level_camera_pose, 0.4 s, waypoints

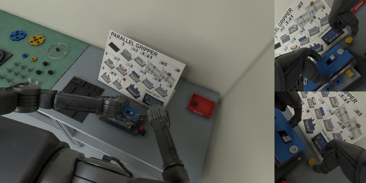R 115 806 393, 0 100 0, 16 0 99, 24, tips 13 14 104, 13 65 105, 6 37 62, -8 34 55, -18 32 50. L -24 796 408, -3 100 1, -42 0 -91, 54, tips 13 -4 105, 19 -71 105, 5 -71 105, -9 -36 47, -18 -35 43. Base. Camera 876, 5 84 54, 100 -6 0
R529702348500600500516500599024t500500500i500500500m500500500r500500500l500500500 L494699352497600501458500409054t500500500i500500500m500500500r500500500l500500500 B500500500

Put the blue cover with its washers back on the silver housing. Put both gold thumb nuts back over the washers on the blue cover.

Rr500500499 L494702352497600501458500409040t501473497i499513499m500514497r500501500
